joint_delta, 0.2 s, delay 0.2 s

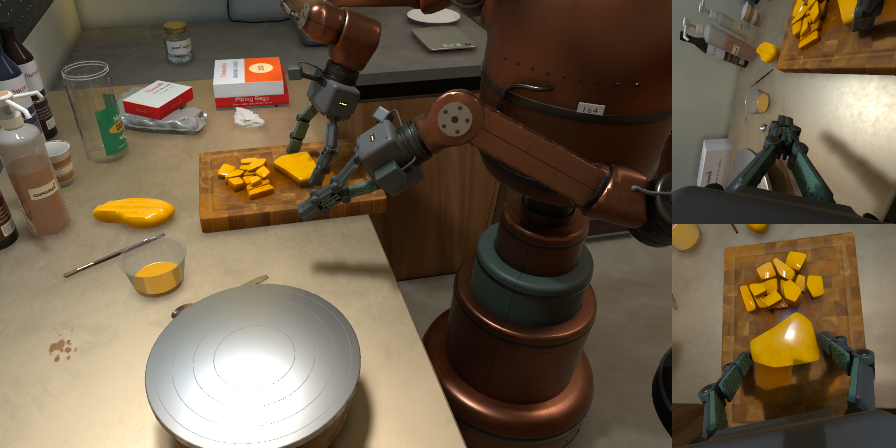R joints 30 83 -23 125 -116 90 79, 465 -394 957, 34 -22 -91, -54 -84 0, 115. L joints 61 11 -52 95 35 -61 122, 646 -246 1014, 45 -66 -60, -42 43 -80, 0. Torso joints 404. Camera 1231 194 1526, -67 -45 -60, -56 83 0

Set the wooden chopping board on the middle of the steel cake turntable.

R505503504502509506500504 L500500500500500500500501
